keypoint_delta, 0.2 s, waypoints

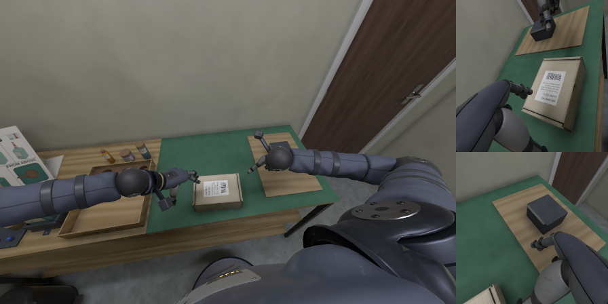R 133 551 392, -45 88 15, 71 24 66, 96, tips 15 -12 123, 24 103 125, 7 107 125, -10 41 66, -22 39 60. L -161 539 265, 4 100 -1, -62 2 -79, 96, tips 15 12 123, 24 -106 124, 6 -106 125, -10 -41 66, -22 -40 59. Base. Camera 724, 0 76 65, 100 0 0

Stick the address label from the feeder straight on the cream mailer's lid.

R501501499498498501498500501t500500500i500503499m500499500r500500500l500500500 L471490485500500498500501498t500500501i500500500m500500500r500500500l501500499 B500500500
